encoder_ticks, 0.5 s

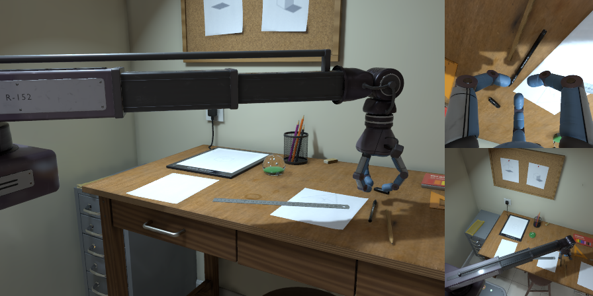R joints 50 207 207 0 -90 -147, 603 -651 795, 0 0 -100, -12 99 0, 31, tips 0 -24 133, 20 12 132, -21 12 132. Torso joints 561. Camera -337 -832 1112, 82 52 -23, 53 -85 -2
2613,207,207,2049,1025,378,31,0,-24,133,20,12,132,-21,12,132,561

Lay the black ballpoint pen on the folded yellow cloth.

2613,207,207,2050,1025,378,32,0,-24,132,20,12,132,-20,12,133,513
